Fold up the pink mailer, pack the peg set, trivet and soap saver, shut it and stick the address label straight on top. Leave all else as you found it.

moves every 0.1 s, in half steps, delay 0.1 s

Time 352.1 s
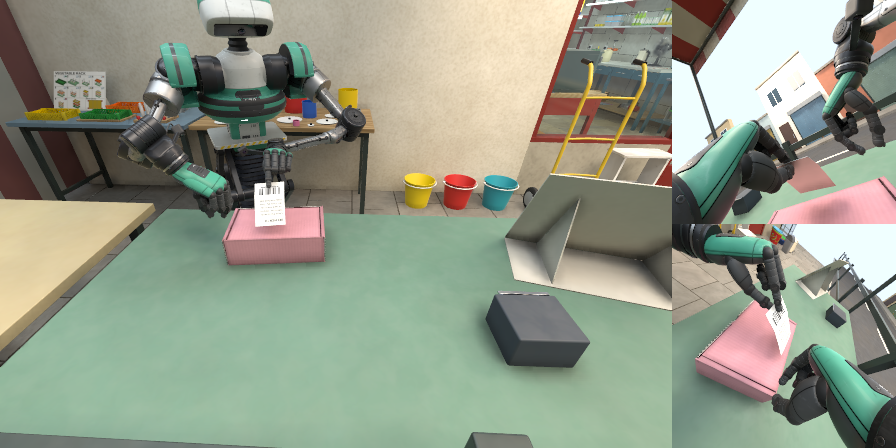C532 R433592413499600507600501500007t515530623i516561624m506544574r490540566l479539559e362570470 L455581435504553415483584552000t516461624i518451625m506455563r490457556l478458551e514574546

Rt500501500i500501500m500499500r499500500l501500500
Rt499497501i499506501m500500501r500500501l500500501
hold
L502500501
hold
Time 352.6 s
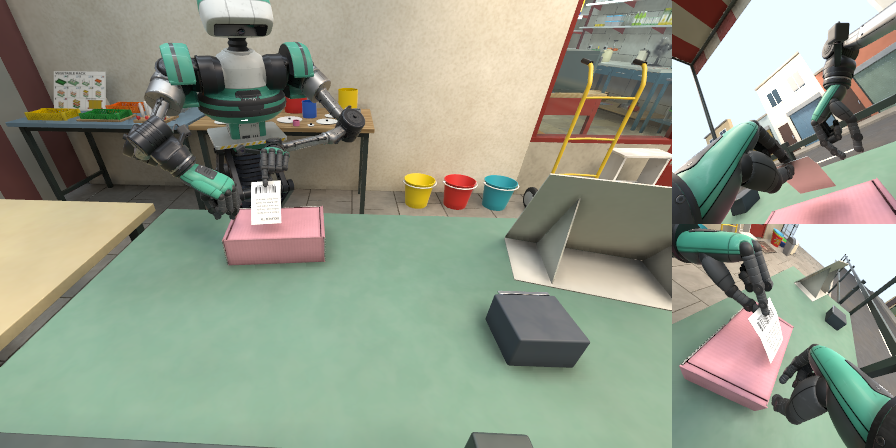C532 R436592412499600507600501501009t515529624i516564625m506544574r490540566l478539560e365569469 L453581436503553415483584551000t516461624i518451625m506455563r490457556l478458551e514574546

R499500497 L502502501
hold
R500498500
hold
hold
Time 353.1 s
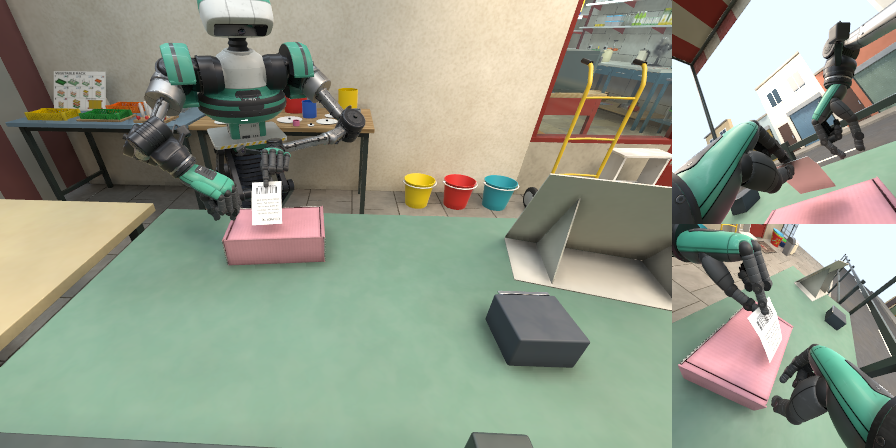C532 R436592411499600507600501501011t515528624i515565625m506544575r490540566l478539560e365569469 L454582436503553415482584551000t516461624i518451625m506455563r490457556l478458551e514574546

L499514502
L496530503500498500500e494506499
R500500500 L497538505
L498532508500498500500
L500530513
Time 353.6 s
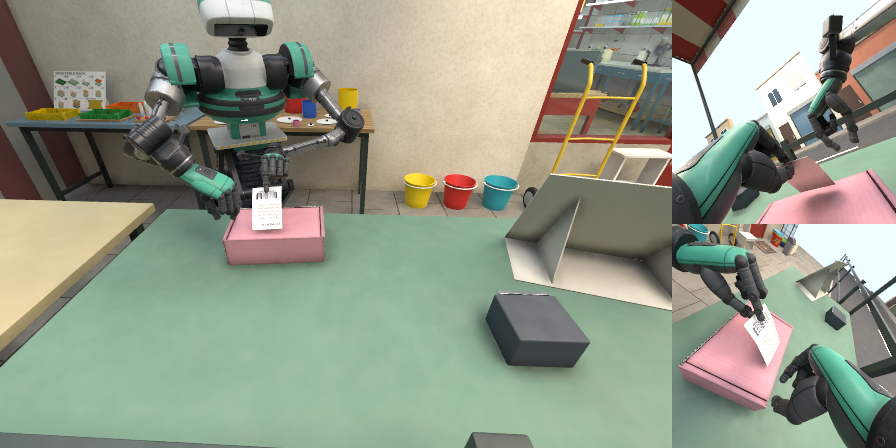C532 R436592411499600507600501501011t515528624i515565625m506544575r490540566l478539560e365569469 L453586436504553415482584551000t516461624i518451625m506455563r490457556l478458551e513575546

L498526517
L497524519
L498524517
L499526515
L500526513
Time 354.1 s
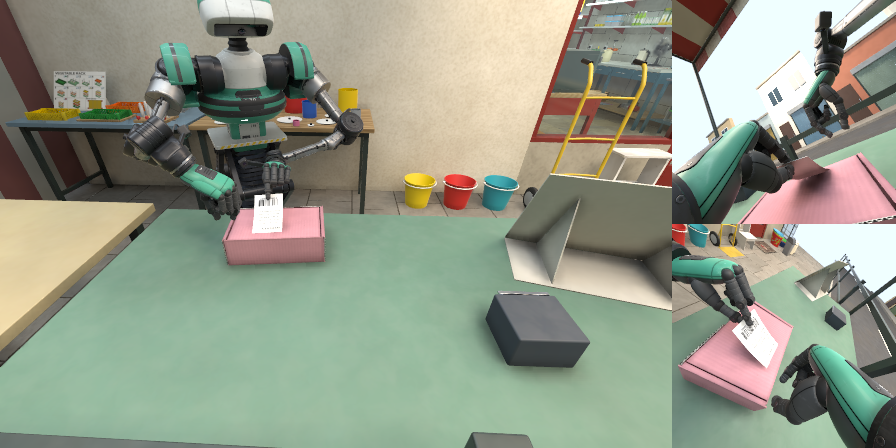C532 R436592411499600507600501501011t515528624i515565625m506544575r490540566l478539560e365569469 L453593440504553415482584551000t516461624i518451625m506455563r490457556l478458551e512578549

L500516509
hold
hold
hold
hold
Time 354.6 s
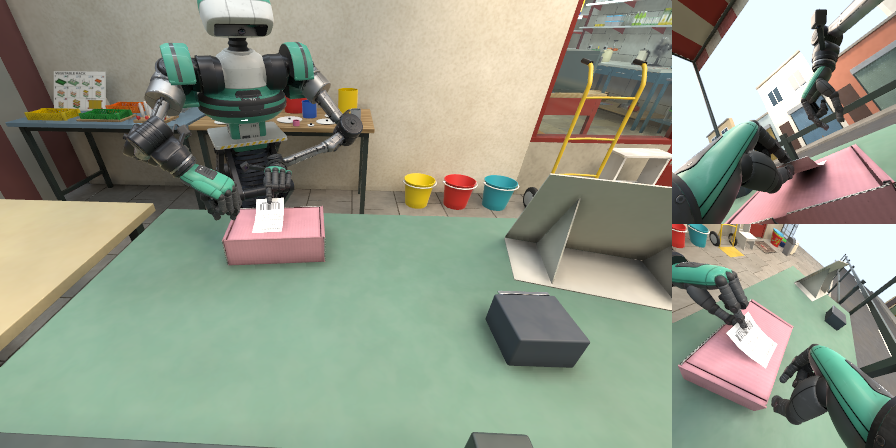C532 R436592411499600507600501501011t515528624i515565625m506544575r490540566l478539560e365569469 L453597442505553415482584551000t516461624i518451625m506455563r490457556l478458551e512579551

L498498499
hold
hold
hold
R539508515 L498500499500498500500
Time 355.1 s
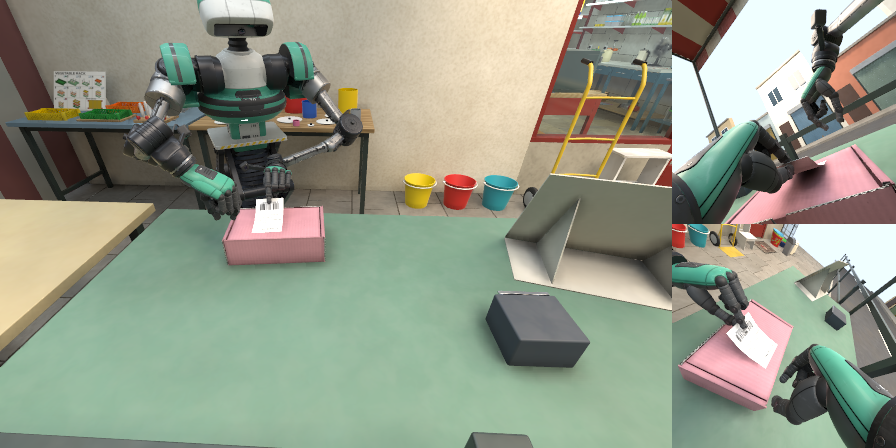C532 R436592411499600507600501501011t515528624i515565625m506544575r490540566l478539560e365569469 L453597442505553415482584551000t516461624i518451625m506455563r490457556l478458551e512579551

R577518530500498500500 L497502496
R586520534 L497504496500496500500t504491497
R565516526 L502502496500496500500
R548516520 L499502497500496500500
R538520514 L496502496500496500500
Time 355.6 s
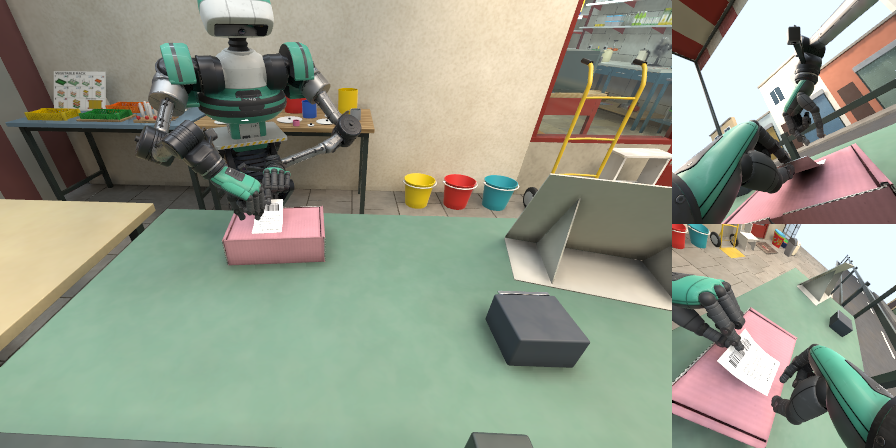C532 R451595417499600507600501502011t515528624i515565625m506544575r490540566l478539560e373570470 L453598441506553415480584551000t516461624i518451625m506455563r490457556l478458551e510580550

R533528510498498499500 L496502496500496500500
R529530508 L500502496500496500500
R518520505
hold
R500500500 L497498501
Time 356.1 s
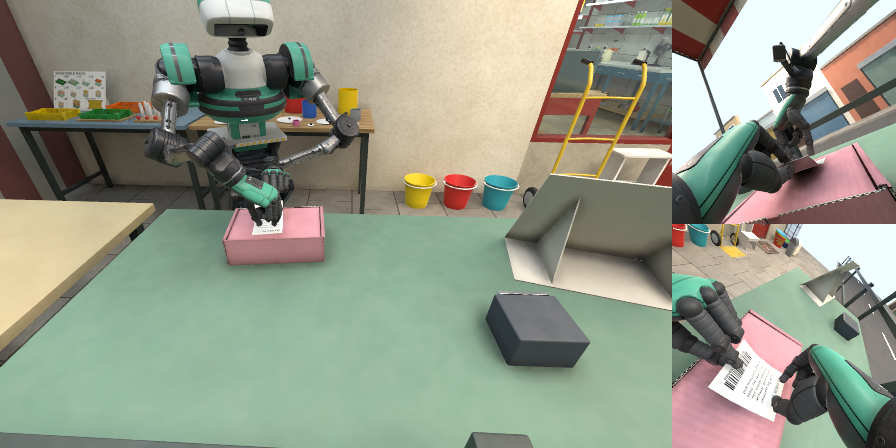C532 R459601420499600507600501503011t515528624i515565625m506544575r490540566l478539560e378571471 L453598440509553416479584550000t517461624i518451625m506455563r490457556l478458551e508581549

hold
hold
hold
R500508500 L501500498
R500516500
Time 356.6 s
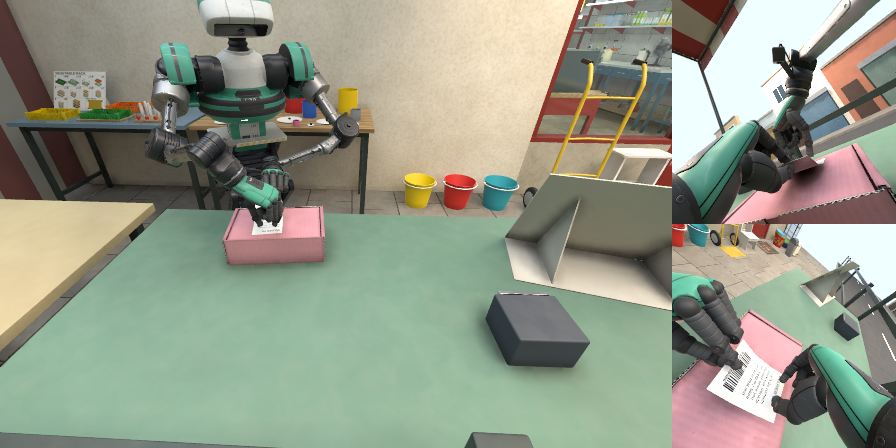C532 R459601420499600507600501503011t515528624i515565625m506544575r490540566l478539560e378571471 L452598440509553416479584550000t517461624i518451625m506455563r490457556l478458551e508581549

R499520502 L499502497
R500516500
R500516500 L500502500
R498516499 L501502498
R497514501i499502501 L501502498
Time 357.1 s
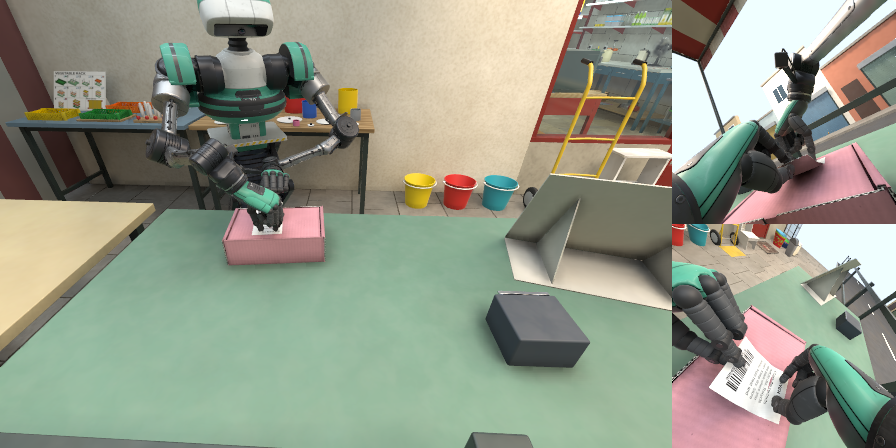C532 R459605420499600506600500503010t515528624i516564624m506544575r490540566l478539560e378572472 L452598440509553416479584550000t517461624i518451625m506455563r490457556l478458551e508581548

Rt501504499i500500501m500500499r500500499
Rt501509498i501495499m500500497r500500497l501500498
Rt501512497i501491497
Rt499496501i499503501m500500501r500500501l500499500
R496512500l500500501
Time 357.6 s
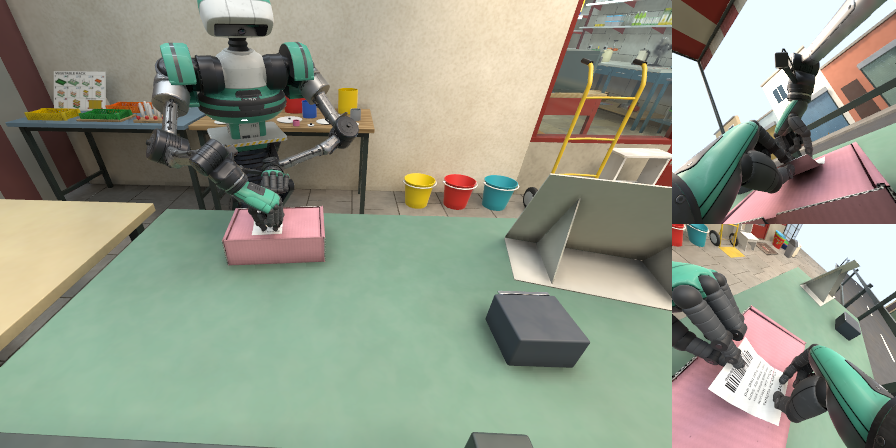C532 R459605420500600506600500503001t516536622i516561624m506544572r490540564l479539558e378573472 L452599440509553416479584550000t517461624i518451625m506455563r490457556l478458551e508581548

Rt500491502i499509503l500500501
Rt500493502i499510503 L502500496
Rt500493502i498510503
Ri498511502
Rt500494501i498512502
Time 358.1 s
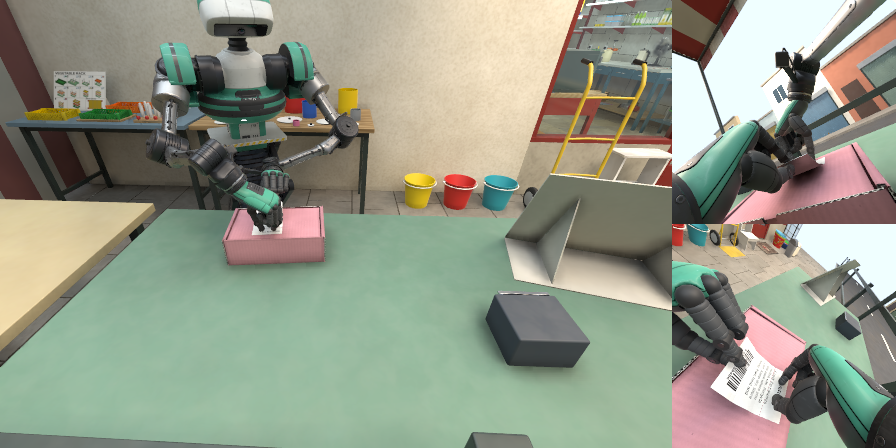C532 R459605420500600506600500503007t515530624i516560625m506544574r490540566l479539559e378573472 L452599439509553416479584550000t517461624i518451625m506455563r490457556l478458551e508581548

Ri498512502
Ri498512502 L501502498
Ri498513502
R499516502
R499516506i497513502 L502502496
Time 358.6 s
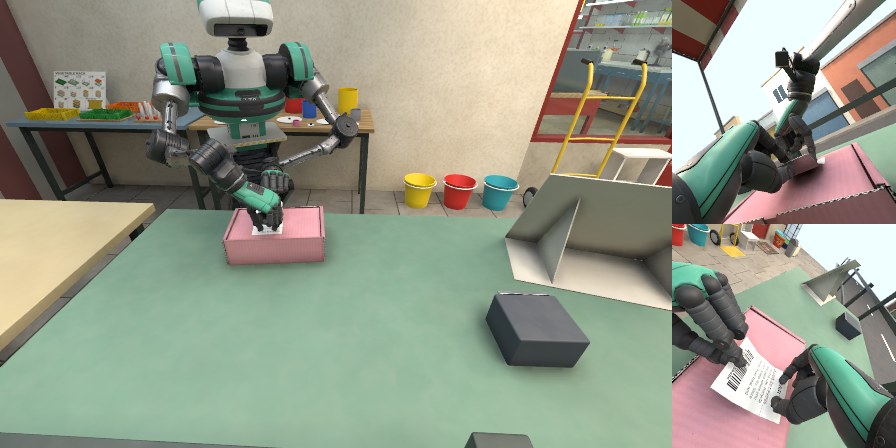C532 R459605420500600506600500503011t515527625i516562625m506544574r490540566l479539559e378573472 L452599440509553416479584550000t517461624i518451625m506455563r490457556l478458551e508581548

R499516515i497514502
R499516524t500498500 L502502496
R500518531t500501500 L501502498
R500518536t500503499 L501502498
R498518530i499507501
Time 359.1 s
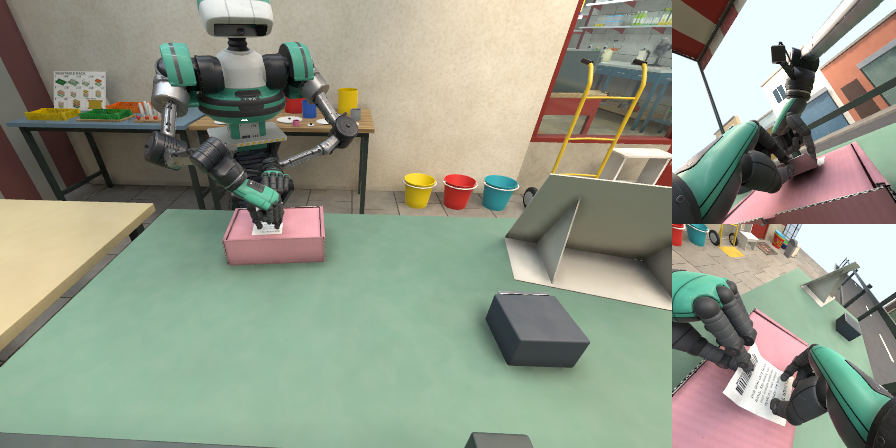C532 R458605423501600506600499502017t515525625i514569626m506544574r490540566l479539559e375575473 L452599439509553416479584550000t517461624i518451625m506455563r490457556l478458551e508581548

Rt500502500i499504501
Rt502502500i500501500 Lt502491497
Ri500498499 L501500498
Ri500496499
R499520506i501495499 Lt501495499i500505498
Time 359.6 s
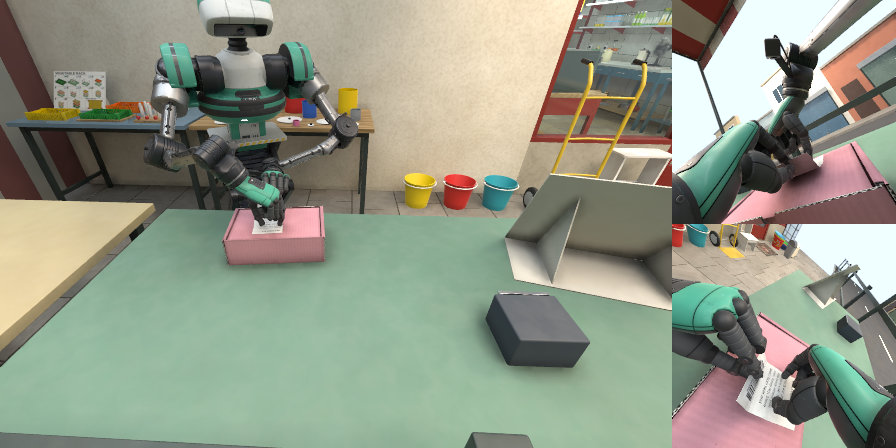C532 R458605426501600506600499502016t514528624i514574626m506544574r490540566l479539559e374577475 L452599439509553416479584550000t517462624i518451625m506455563r490457556l478458551e508581548

Rt503502500i501493499 Lt500499500i500500501
R497522505i501491499 Lt500501500i500499500
Rt503503500i501491499 L501500498t500501500i500499500
R496520503503500504500i502490499 L501500498502500501500t500501499i500498500
Ri502490499 L501500498504500500500t501500499i500495500
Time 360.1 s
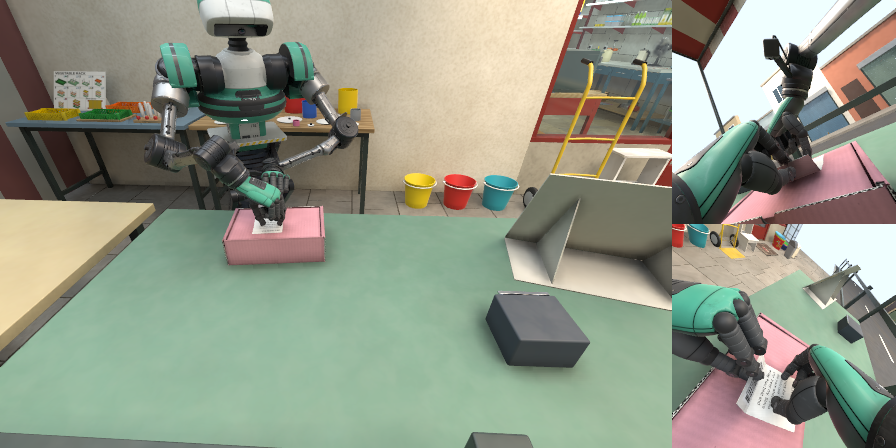C532 R459605426501600506600499502014t515528624i514571626m506544574r490540566l479539559e374577475 L453599439509553416479584550000t516466625i518451625m506455563r490457556l478458551e508581548

R494520504t499500500i501490499 L502498501511502501500t500505499i498481501m500501504r500502504l501502502
Rt499499500 L500498504519502503500t499508499i497479502m500502507l500501503e514486498
Rt499499500i501491499 L500498509522502505500t498508499i497487499m500502507r500502507l500502505
L498498513524502505500t498505499i499497499m500502504l500501504
L498496521522504505500m500500502r500500504l500500503
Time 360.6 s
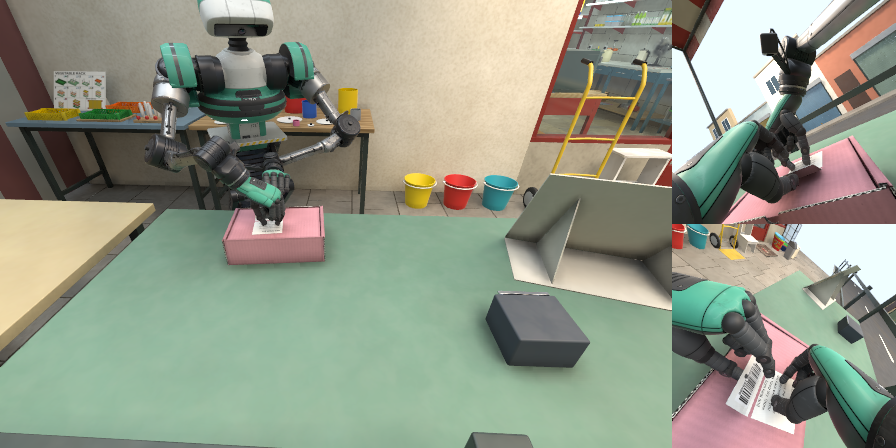C532 R459605427501600507600499502008t516530624i515562625m506544574r490540566l479539559e374577475 L453600440507562422478577560016t516477624i516433626m506457569r490459560l478460555e510579548

R496518500i500501500 L498490530521504504500t498500500i500501500m500500502r500500502l501500502
Rt496497501i500503501 L500486545514502503500r500500502
Rt493497501i499506501 L501482561t498499500m500499502l500500501
Rt492496501i499507502 L501484556t498498499r500500501l500500501
Rt490495501i498508502 L499488533t498497499l500500501
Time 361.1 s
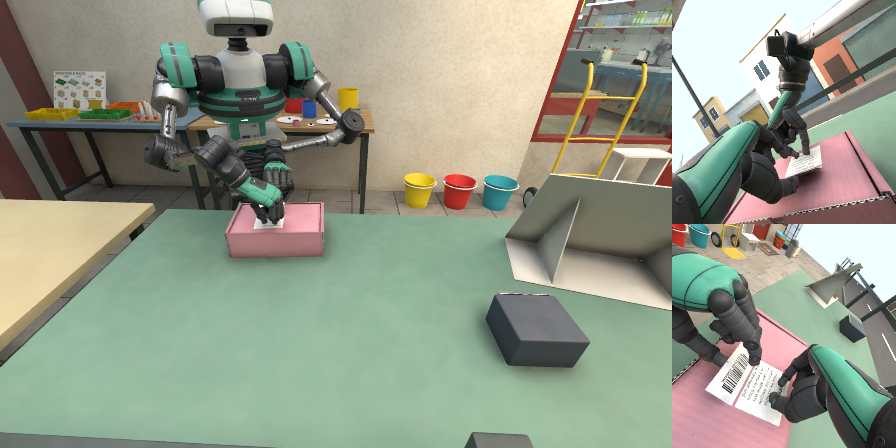C532 R459605427500600507600500502004t521531624i516558624m506544574r490540566l479539559e374577475 L453599448504572431477568570017t515478625i515434626m507458572r490460565l479461558e514578552

Rt490495501i498508502 Lm500499501
Rt492495501i498510502 Lt499496499
Ri498511502 Lt500497499
Rt493494501i498511502 L503504499510500503500t501498500
Rt494493500i498512501 L504508493522502505500t501497501
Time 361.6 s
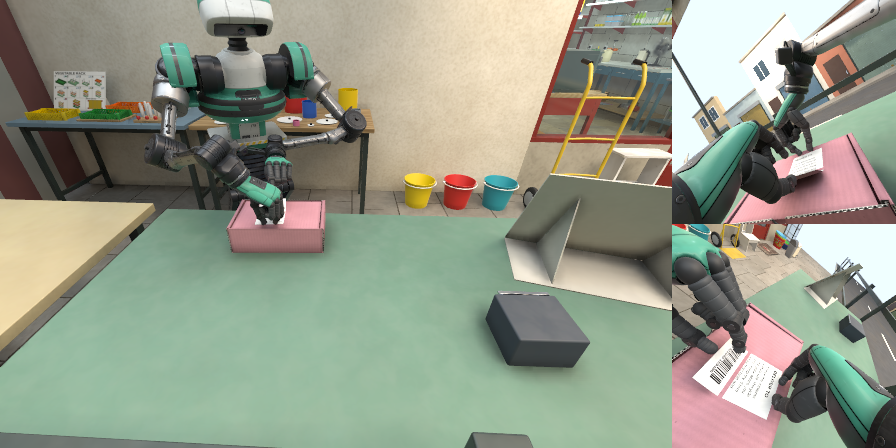C532 R458605427500600507600500502006t515531624i516560625m506544574r490540566l479539559e374577475 L453597453504572431477568570014t513475624i515434626m507457574r490460566l478461559e516577554

L497506492527504505500e493504496
Rt494492501i498512502 L495504493524504505500t501498500e466548523
L483502494518506505500e418598551
Rt495493501i498511502 L486502493516506504500e360628573
Rt496493501i498511502 L496504494517504502500e303624580
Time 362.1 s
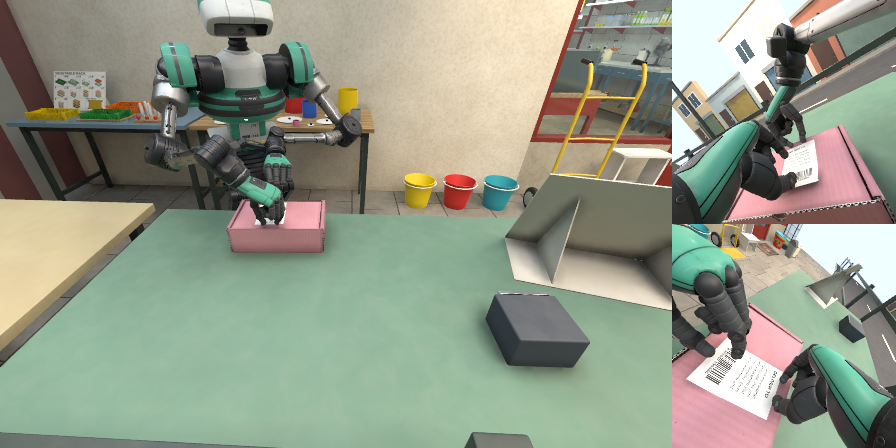C532 R459605427500600507600500502009t514529624i515564625m506544574r490540566l479539559e374577475 L451598452498584445477553582011t515472624i515434626m507456574r490460566l478461559e509586558

Rt496493501 L509512496520500501500e260590572
Rt497493501i498511502 L510514498520500501500e258542544
Ri498511502 L506514501513500500500e330506522
Rt499495500i498511502 L505510503e430498510
Rt500496500 L505502503501498498500e493500505
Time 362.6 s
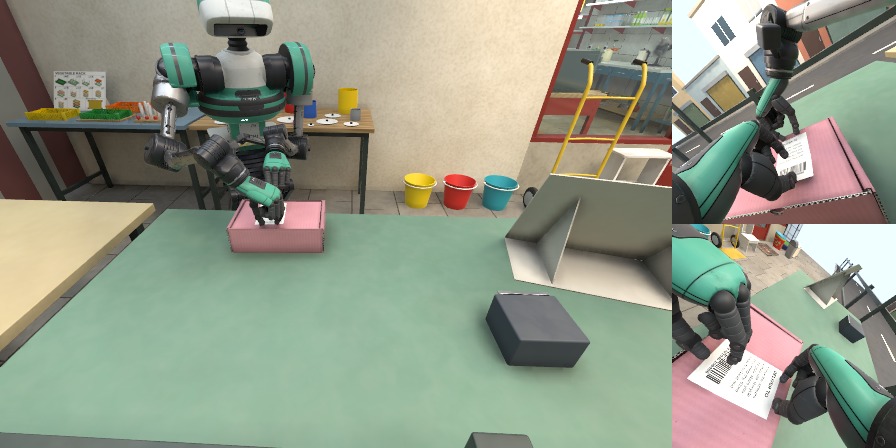C532 R458605427500600507600499502013t512526625i515565625m506544574r490540566l479539559e374577475 L452600453495591458478540589011t515472624i515434626m507456574r490460566l478461559e458604571

Rt501498500 L503500504e512502504
Le510500503
Rt502501500
L501502498
Rt503502500
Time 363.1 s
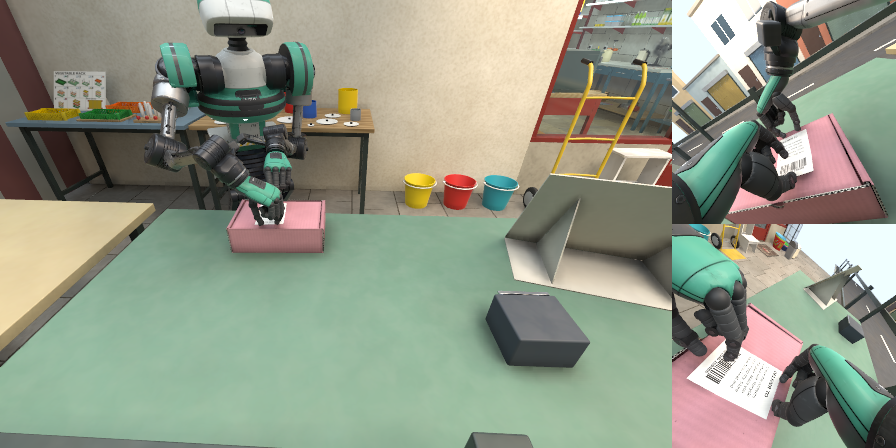C532 R458605427501600507600499503015t512524625i515565625m506544574r490540566l479539559e374577475 L453600454496591459477540589011t515472624i515434626m507456574r490460566l478461559e458604572

Rt502503500i497512502
Rt503504500
Rt503504500
Rt504504500 L503502495
hold
Rt504504499
L502502496
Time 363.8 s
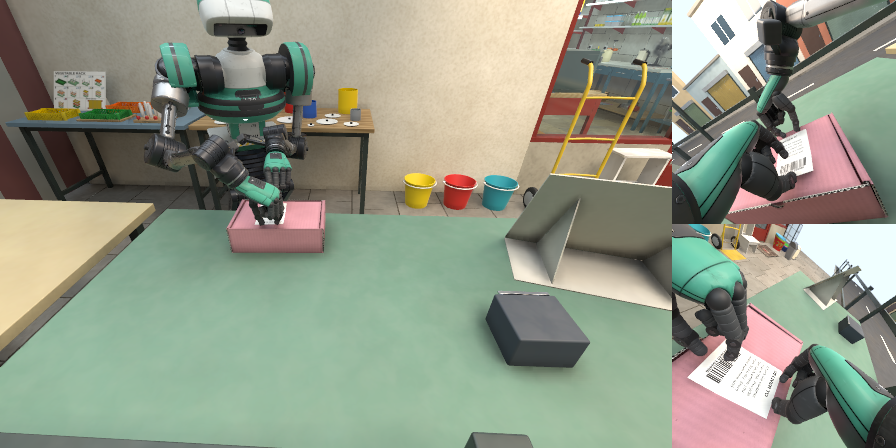C532 R458605427501600507600499503012t513527625i515565626m506544574r490540566l479539559e374577475 L453601454496591459477540589011t515472624i515434626m507456574r490460566l478461559e458604572

Rt505504499
R499520497t501501500 L504498497497500501500
R499512497t499499500i497512501 L513484505487498498500e520506519
R499504497t498498500 L526470511476496495500e547508535
R501496498i497511501 L548468511470496494500e579506540
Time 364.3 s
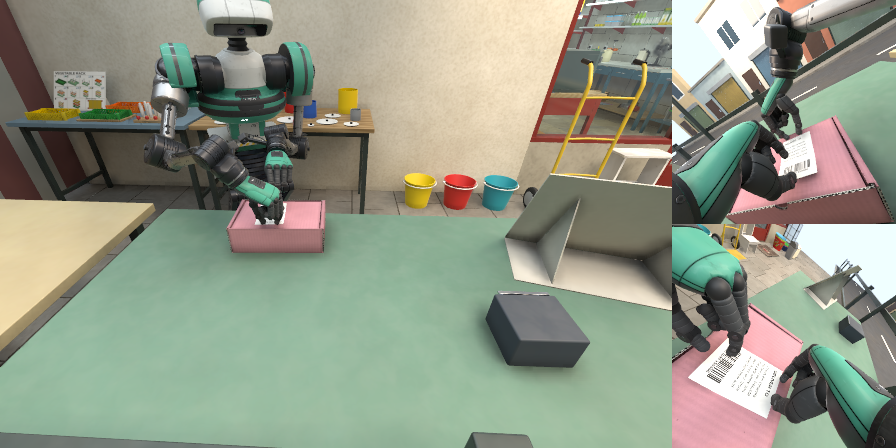C532 R458605427501600507600499503010t516530624i515566626m506544574r490540566l479539559e374577475 L455598455498588453477545586011t515472624i515434626m507456574r490460566l478461559e460604573

R502490501 L570470508469498495500e599498539
R496490516499508502500i499500500 L584476506470498496500e607490536
R492492529499514502500i501492499 L585476505473496495500e602482533
R491498540500512500500i501490498 L586478503473496495500e593476533
R495502540i501492499 L586478503473496495500e580472533
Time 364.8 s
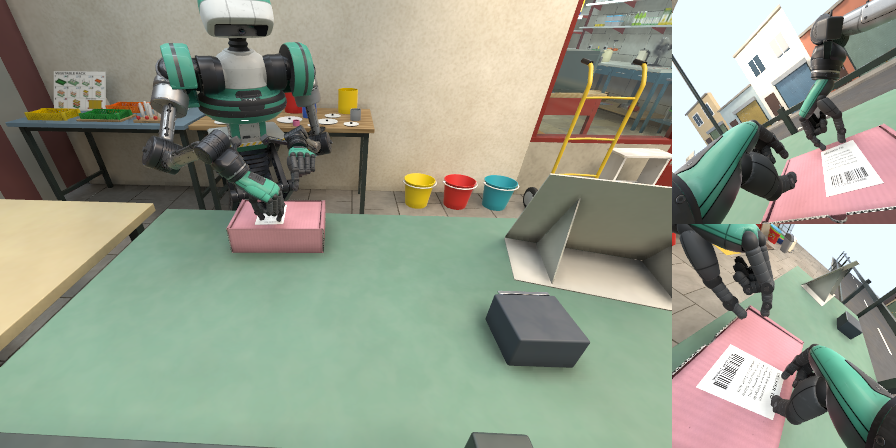C532 R457603431499600507600501496014t515528624i514571626m506544574r490540566l479539559e371579476 L473591456504574432477567571011t515472624i515434626m507456574r490460566l478461559e483603583

R498510535 L587482501473498495500e566472533
R500514527 L578482501476498495500e546478528
R500514518 L549490500484498496500e523488516
R499512511 Le506498505
R497512510
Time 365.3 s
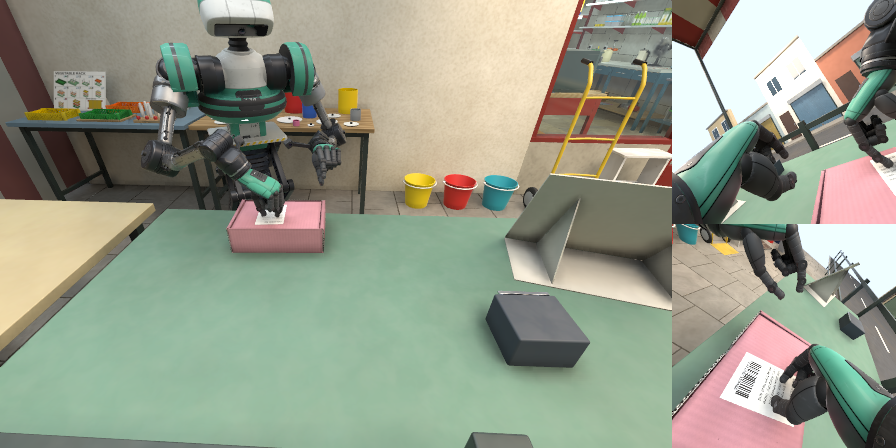C532 R457605438500600507600500495011t515528624i515565626m506544574r490540566l479539559e367583479 L491586456507559420479580557011t515472624i515434626m507456574r490460566l478461559e498597590

R496512512
R495512520
R491512527
R489512535
R489512539 L500500500
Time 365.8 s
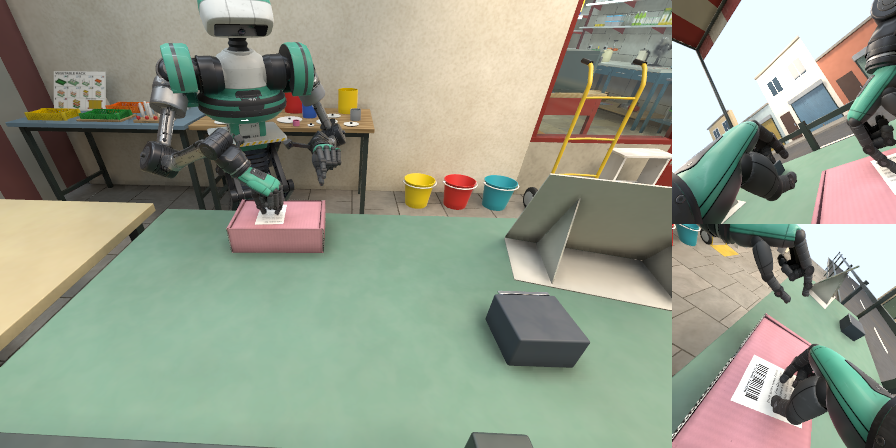C532 R456605442501600507600499495011t515528624i515565625m506544574r490540566l479539559e365585481 L491586456508559420478580557011t515472624i515434626m507456574r490460566l478461559e498597590

R493512541
R495512540i500501500
R497512537
R498512535
R501512530
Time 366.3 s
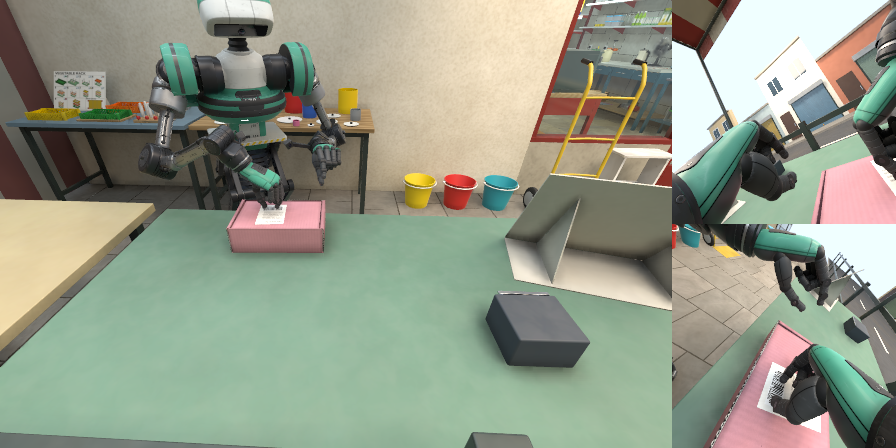C532 R455606451501600507600499495010t515528624i515564625m506544574r490540566l479539559e361587485 L490586456508559420478580557011t515472624i515434626m507456574r490460566l478461559e498597590

R502510523
R502510514
Ri500503501
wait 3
Ri500504501
L502498501
hold
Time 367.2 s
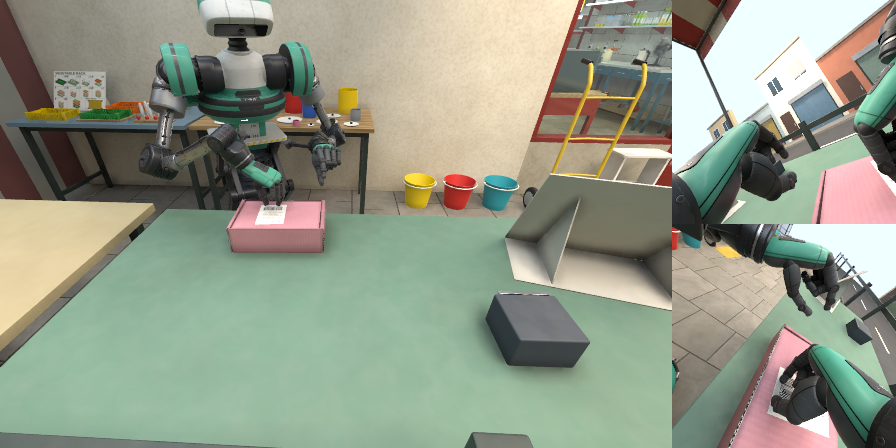C532 R455606455501600507600499495010t515529624i515564625m506544574r490540566l479539559e361589486 L490586456508559420478580557011t515472624i515434626m507456574r490460566l478461559e498597590

Ri500505501
Ri499505501 L500500500
R499510502
hold
R501510503
R507510504501498503500
R511510501i499505502
R513510496i499506502
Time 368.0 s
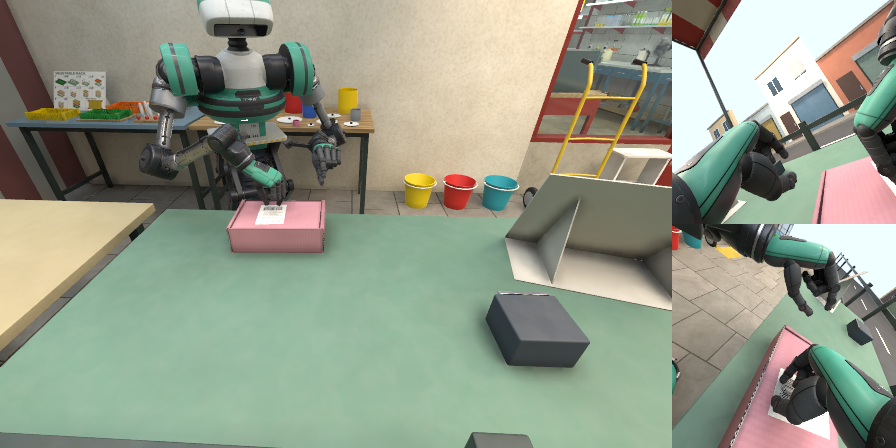C532 R456606455501600507600500496010t515529624i515563625m506544574r490540566l479539559e361589486 L490586456508559420478580557011t515472624i515434626m507456574r490460566l478461559e498597590

R511508483i499508502
R510508467i499511502
R505508454i498511502
R501508445i498511502
R499508439
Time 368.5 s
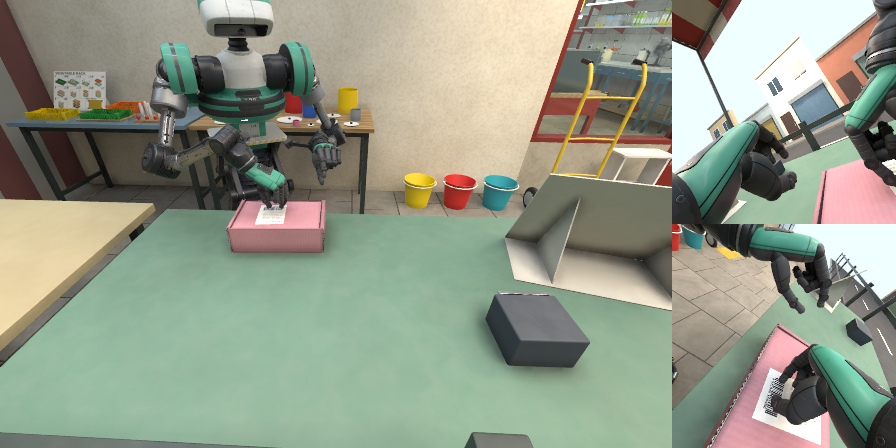C532 R458605449501600507600500496011t515529624i516565626m506544574r490540566l479539559e365587483 L491586456508559420478580557011t515472624i515434626m507456574r490460566l478461559e498597590

R499510439
R500510442i498506500
R498510445i498504500
R499510453
R499510462i498501500
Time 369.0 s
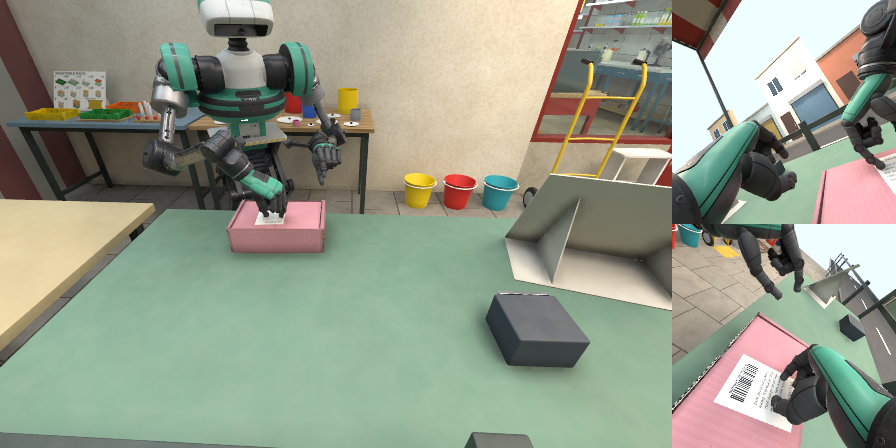C532 R459605436501600508600499497013t515528624i515569626m506544574r490540566l479539559e369582479 L491586456508559420478580557011t515472624i515434626m507456574r490460566l478461559e498597590

R498510472
R497510483i498500500
R491496491i499500500
R486472497i499499500
R469442509i500498500
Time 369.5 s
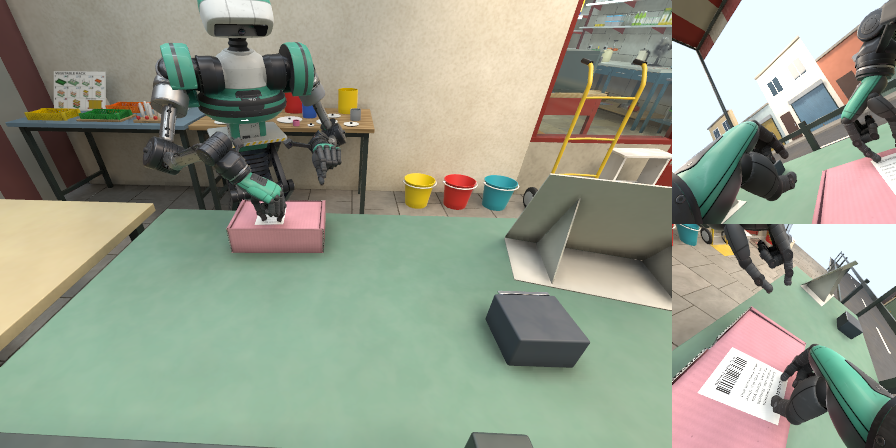C532 R458604431500600507600500496013t515528624i514569626m506544574r490540566l479539559e371580477 L491586456508559420478579557011t515472624i515434626m507456574r490460566l478461559e498597590

R449420521i500497499
R427422535
R413434539i500498500
R402454543i500499500
R397470545
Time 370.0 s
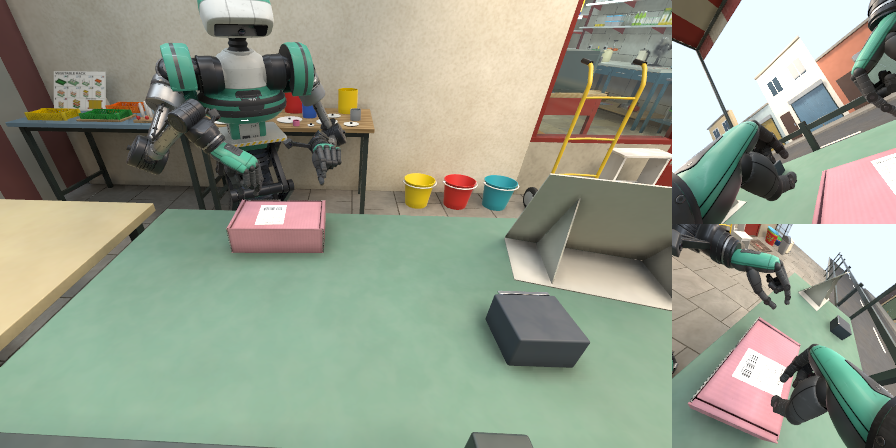C532 R442587438500600506600500496011t515528624i515566626m506544574r490540566l479539559e360579476 L491586456508559420478580557011t515472624i515434626m507456574r490460566l478461559e498597590

R419482536501498503500
R460492518
R491498504
hold
R502500501502500501500
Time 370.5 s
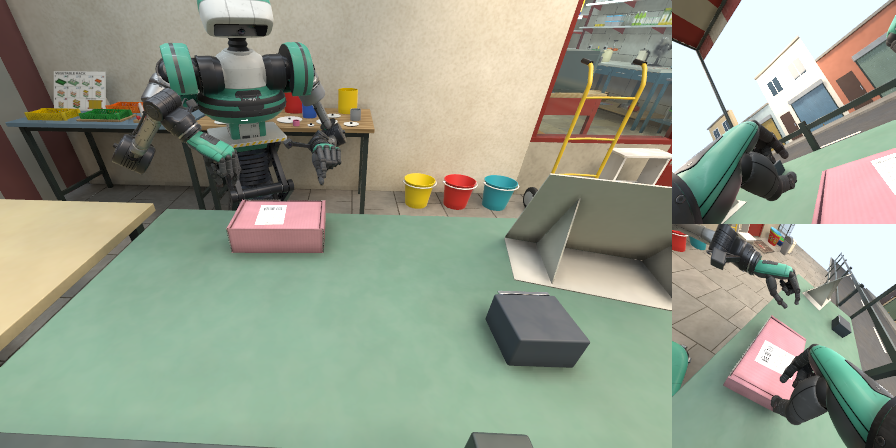C532 R429584443500600506600501496011t515528624i515565625m506544574r490540566l479539559e347580480 L491586456508559420478580557011t515472624i515434626m507456574r490460566l478461559e498597590

B502502501
B506507503
B512515507
B519523510
B525530513
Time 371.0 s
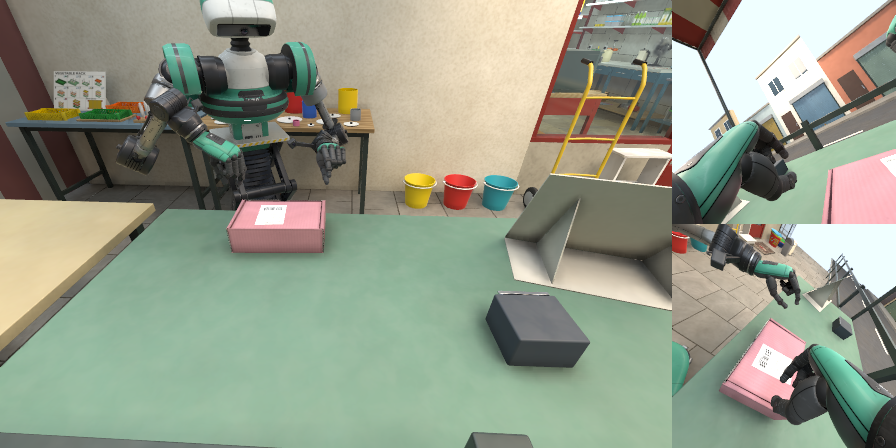C532 R434584443500600507600500498011t515528624i515565625m506544574r490540566l479539559e352580479 L496585456509559420478580556011t515472624i515434626m507456574r490460566l478461559e502597590

B530537516
B534542519
B537547521
B540550522
B542553523
